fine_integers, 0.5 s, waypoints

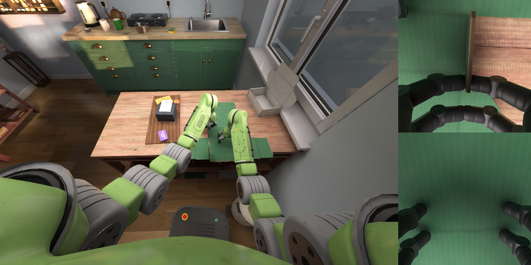R 565 -132 799, 15 0 -99, -10 99 -1, 84, tips 18 -50 147, 18 50 145, -18 49 147, -18 -50 147. L 650 0 828, 22 -3 -97, -11 99 -6, 0, tips 18 9 130, 18 -5 130, -18 -5 129, -18 5 130. Base. Camera 104 7 1520, 57 5 -82, 9 -100 0
56453,-13238,79924,-1511,29870,-41,8383,1837,-4981,14683,1842,5002,14455,-1842,4941,14673,-1842,-5002,14684,65008,-17,82768,-1772,29148,-691,0,1826,859,13034,1842,-534,13010,-1842,-534,12940,-1842,508,12978,0,0,0

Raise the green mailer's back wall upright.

55867,-13408,78373,-1664,29922,-490,8382,1841,-4986,14696,1842,4999,14857,-1842,4977,14671,-1842,-5038,14682,60843,-447,85104,-1681,27920,-490,0,1836,-55,12359,1842,964,11923,-1842,943,12010,-1842,-978,12022,2,4,3
